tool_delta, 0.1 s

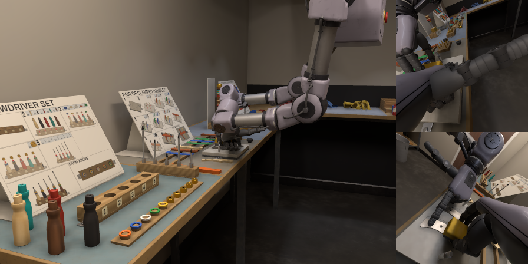R 113 298 1460, -1 100 0, -37 0 -93, 33, tips 14 22 124, 23 70 125, 5 70 125, -12 43 56, -28 40 51. L 172 340 1345, 26 96 -9, 1 -9 -100, 77, tips 122 -2 32, 31 -147 92, 5 -41 64, -11 -38 59, -27 -36 55. Base. Camera 1196, 0 18 98, 100 0 0

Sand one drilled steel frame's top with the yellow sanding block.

R480500506500501500485t505539485i498480494m500480492r500500500l500500500 L499504507495500499485t500500500i499511512m500500500r500501500l500501501 B500500500
